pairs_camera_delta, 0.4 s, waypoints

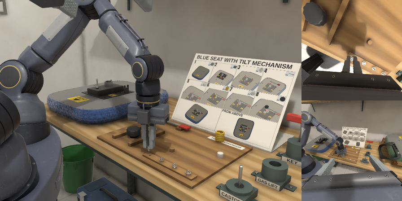R -60 -126 353, 43 17 89, 89 8 -45, 110. L -5 127 799, 1 96 27, 93 9 -35, 8. Base. Camera 391, 0 -96 -28

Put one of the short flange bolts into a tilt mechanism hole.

R: position x=-1 y=+0 z=+0 rotation rx=-0.1 ry=+0.0 rz=-0.1 | L: position x=-40 y=-54 z=+78 rotation rx=-2.6 ry=-13.5 rz=-17.7 grip=-8 | base forward=+0 left=+0 turn_left=+0.0
